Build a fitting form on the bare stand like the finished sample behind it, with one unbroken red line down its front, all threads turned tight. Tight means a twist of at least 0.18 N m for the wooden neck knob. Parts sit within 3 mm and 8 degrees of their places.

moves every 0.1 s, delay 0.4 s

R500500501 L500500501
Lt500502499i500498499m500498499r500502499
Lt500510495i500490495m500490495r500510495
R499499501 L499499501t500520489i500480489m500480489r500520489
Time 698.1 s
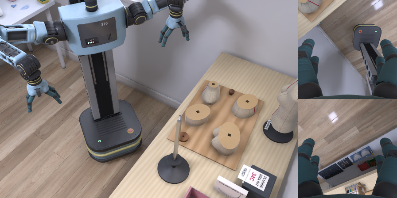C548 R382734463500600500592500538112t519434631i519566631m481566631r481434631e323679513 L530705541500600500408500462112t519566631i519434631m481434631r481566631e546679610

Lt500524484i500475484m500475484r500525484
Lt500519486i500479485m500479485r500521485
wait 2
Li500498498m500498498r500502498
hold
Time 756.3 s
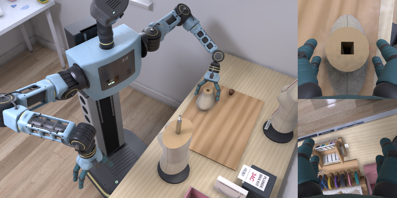C548 R448734379500600500575500566112t519434631i519566631m481566631r481434631e376679406 L579785520476577441407500537103t519559631i519439631m481439631r481558631e541703594

Lt500496500i500504500m500504500r500496500
Lt500496500m500504500r500496500
Lt500496500i500503500m500504500r500496500
Lt500496500i500503500m500504500r500496500
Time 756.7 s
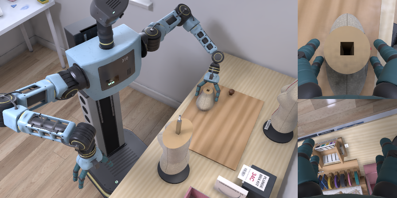C548 R448734379500600500575500566112t519434631i519566631m481566631r481434631e376679406 L579786520476577441407500537094t519554631i519444632m481444631r481554632e541703594

Lt500496500i500503500m500499500r500501500
Lt500496500i500504500m500499500
Lt500496500
Lt500496500i500504500
Lt500496500i500504500
Lt500496500
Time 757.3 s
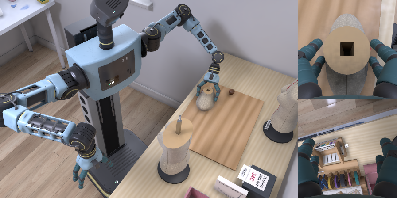C548 R448734379500600500575500566112t519434631i519566631m481566631r481434631e376679406 L579786520476577441407500537083t519548631i519448632m481448631r481550631e541703594

L499498500t500501500i500504500
L499490500i500504500r500501500
L499480499
L495470493i500504500
L491464486500501500500i500504500
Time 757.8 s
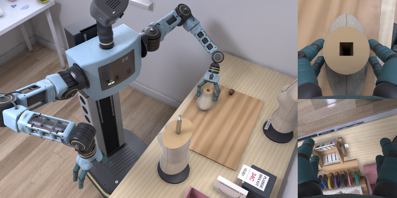C548 R448734379500600500575500566112t519434631i519566631m481566631r481434631e376679406 L579786520476577441407500537073t519542631i519453632m481447631r481552631e541703594

L487463478499502500500i500504500
L485466475i500504500
L487473477499502500500i500504500
L490480483i500504500
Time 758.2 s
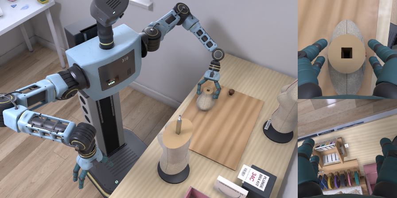C548 R448734379500600500575500566112t519434631i519566631m481566631r481434631e376679406 L578780519476577441407500537070t519544631i519457631m481447631r481552631e539703595

L493488490i500505500
Li500505500
L498497498i500505500
L499498500500500500500i500505500
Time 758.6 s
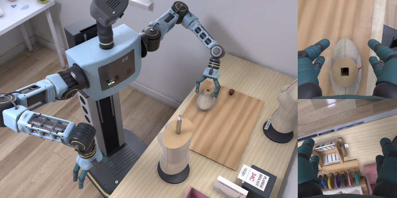C548 R448734379500600500575500566112t519434631i519566631m481566631r481434631e376679406 L574769512475577441408500539066t519544631i519462631m481447631r481552631e538701596

L499499500i500505500
Li500505500
Li500506500
Li500506500
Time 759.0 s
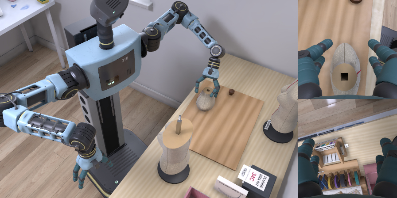C548 R448734379500600500575500566112t519434631i519566631m481566631r481434631e376679406 L573767510475577441408500540061t519544631i519467632m481447631r481552631e538701596

Li500506500
Li500506500
Li500506500
Li500506500
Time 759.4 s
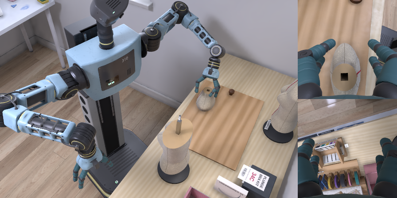C548 R448734379500600500575500566112t519434631i519566631m481566631r481434631e376679406 L573767510475577441408500540055t519544631i519472632m481447631r481552631e538701596

Li500506500
Li500506500
Li500506500
Li500506500
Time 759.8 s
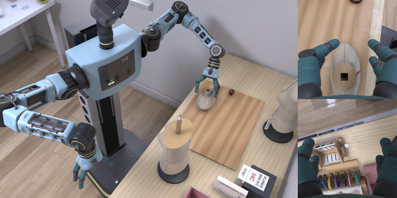C548 R448734379500600500575500566112t519434631i519566631m481566631r481434631e376679406 L573767510475577441408500540049t519544631i519479632m481447631r481552631e538701596

Li500506500
Li500506500
Li500506500
Li500504499
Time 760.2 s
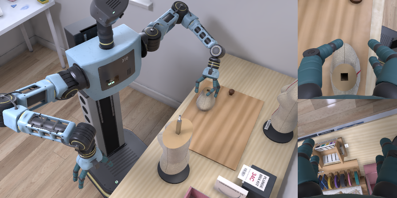C548 R448734379500600500575500566112t519434631i519566631m481566631r481434631e376679406 L573767510475577441408500540042t519544631i519486632m481447631r481552631e538701596

Lt500491499i500512494m500515501r500486501
Lt500498500i500503500m500502500r500499500
Lt500495500m500504500r500497500
Lt500495500m500503499r500498499
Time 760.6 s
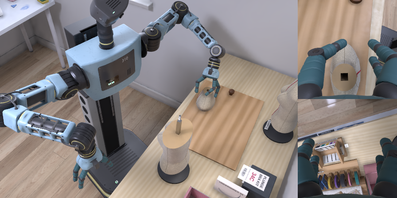C548 R448734379500600500575500566112t519434631i519566631m481566631r481434631e376679406 L573767510475577441408500540035t519544631i519492632m481447631r481552631e538701596

Lt500495500i500499501m500503499r500498499
Lt500507500i500477502m500502500
L499498500t500522500i500447500m500488500r500512500
L500496501t500529499i500438497m500476498r500524498
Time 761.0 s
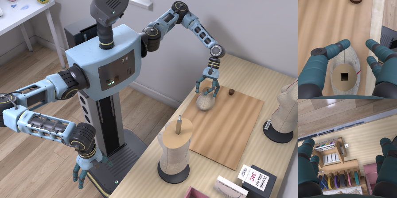C548 R448734379500600500575500566112t519434631i519566631m481566631r481434631e376679406 L573767510475577441408500540026t519540631i519497630m481452632r481548632e538701596

L501493505t500528496i500448493m500473496r500527496
L503489509t500519495i500469492r500519495
L504486512m500490496
L504485513m500496498
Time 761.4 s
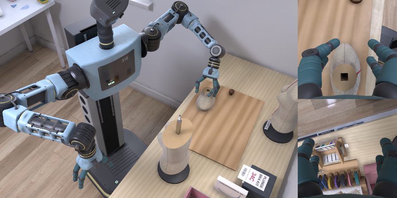C548 R448734379500600500575500566112t519434631i519566631m481566631r481434631e376679406 L573767510475577441408500540049t519544632i519479634m481453631r481547631e538701596

L504487512e494504504
L502491509e495504503
Le497504502
L500497503
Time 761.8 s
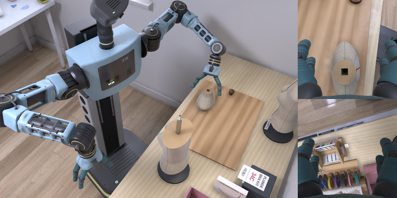C548 R448734379500600500575500566112t519434631i519566631m481566631r481434631e376679406 L574764512475577441408500540112t519573627i519428627m481428627r481573627e537701597

hold
hold
hold
L504503509500499500500
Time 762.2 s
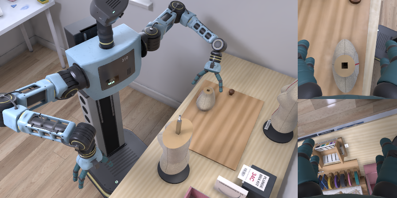C548 R448734379500600500575500566112t519434631i519566631m481566631r481434631e376679406 L575761515475577441408500540112t519573627i519427627m481427627r481573627e535701598

L508506519500498500500
L514509529500497500500
L516509534
L514509529
L510509522
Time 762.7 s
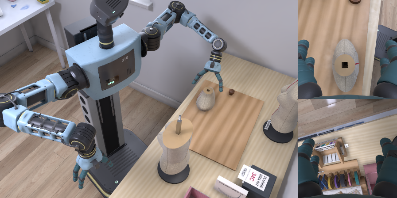C548 R448734379500600500575500566112t519434631i519566631m481566631r481434631e376679406 L576761515475577441408500539112t519573627i519427627m481427627r481573627e534701598

hold
hold
hold
hold
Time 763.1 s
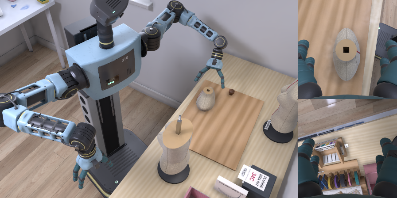C548 R448734379500600500575500566112t519434631i519566631m481566631r481434631e376679406 L580764525476577440407500537112t519573627i519427627m481427627r481573627e532701599

hold
L499512498t500496503i500504503m500505503r500495503
L498524495
L496536492t500495503i500505503m500505503
L495540490t500494503i500506503m500505503r500495503
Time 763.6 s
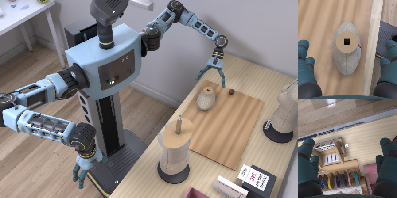C548 R448734379500600500575500566112t519434631i519566631m481566631r481434631e376679406 L582766527476577440407500537112t519573627i519427627m481427627r481573627e533702599

L494540489t500493502i500506502m500505502r500495502
L494537488i500506501m500506501r500495501
L494531490t500495500m500506500r500495500
L495524492t500496500i500505500r500495500
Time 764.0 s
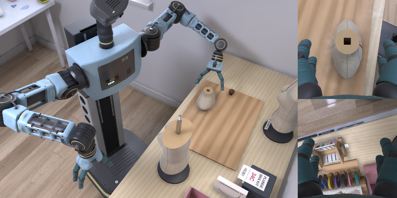C548 R448734379500600500575500566112t519434631i519566631m481566631r481434631e376679406 L582770527476577440407500537112t519570629i519429629m481430629r481570629e535702598

L497515496t500496500i500505500m500504500r500495500
Lt500496500i500505500m500505500r500495500
Lt500496500i500505500m500505500r500495500
Lt500496500i500505500m500505500r500495500
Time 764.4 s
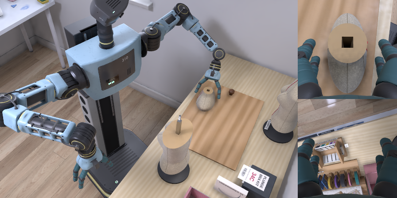C548 R448734379500600500575500566112t519434631i519566631m481566631r481434631e376679406 L580782523476576440407500537111t519563632i519436631m481436631r481564631e540703595

L499500500t500496500i500505500m500504500r500495500
Lt500496500i500505500m500504500r500495500
Li500505500m500504500r500495500
Lt500497500i500505500m500501500r500499500
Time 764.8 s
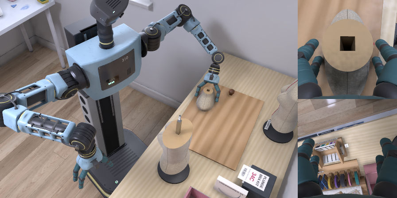C548 R448734379500600500575500566112t519434631i519566631m481566631r481434631e376679406 L580787521476577440407500537099t519557632i519442631m481443631r481558631e542704594

Lt500496499i500505500m500499500
Li500505500
Lt500496500i500505500
Lt500495500i500505500
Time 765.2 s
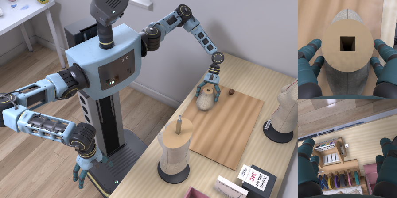C548 R448734379500600500575500566112t519434631i519566631m481566631r481434631e376679406 L580788521476577440407500537088t519552632i519448631m481446631r481553631e542704593

Lt500494500i500501500
Lt500499500
Lt500491500i500517500m500516501r500483501
Lt500480499i500534496m500533500r500467499
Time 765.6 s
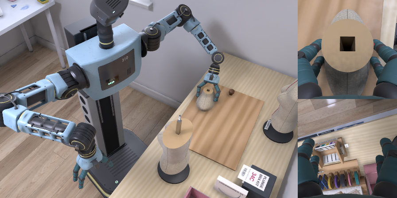C548 R448734379500600500575500566112t519434631i519566631m481566631r481434631e376679406 L580788521476577440407500537079t519548631i519453631m481445631r481554631e542704593

Lt500471496i500545490m500546495r500454494
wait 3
L499493500
L499485500
L498478499
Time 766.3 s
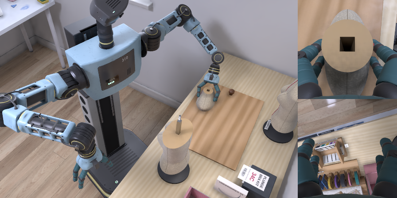C548 R448734379500600500575500566112t519434631i519566631m481566631r481434631e376679406 L580787521476577440407500537072t519544631i519455631m481449632r481551631e542704594

L497474496
L493470489
L490468481500501500500
L487468477500502500500e497500502
L487471476
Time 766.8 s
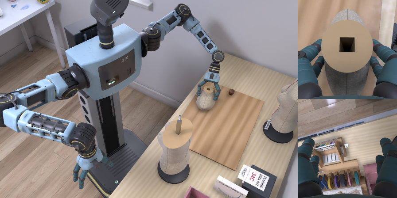C548 R448734379500600500575500566112t519434631i519566631m481566631r481434631e376679406 L580784521476577440407500537072t519544631i519455631m481449632r481551631e540703595

L489476480499502500500
L491482485
L494489491
hold
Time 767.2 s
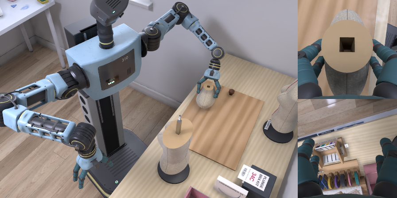C548 R448734379500600500575500566112t519434631i519566631m481566631r481434631e376679406 L578776517476577441407500537072t519544631i519455631m481449632r481551631e538702596

hold
hold
hold
L495492494
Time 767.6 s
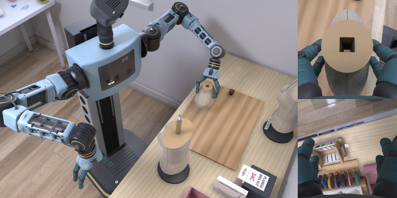C548 R448734379500600500575500566112t519434631i519566631m481566631r481434631e376679406 L574769511475577441408500539072t519544631i519455631m481449632r481551631e538702596

L491484486500501500500
L486473475500502500500
L481463466500503500500
L478455460500503500500
L476451456500503500500
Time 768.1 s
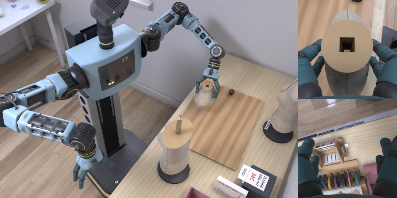C548 R448734379500600500575500566112t519434631i519566631m481566631r481434631e376679406 L574769510475577441408500539072t519544631i519455631m481449632r481551631e538702596

L475448455499503500500
L474446454499503501500
L474445455499503501500
L474445455499504500500
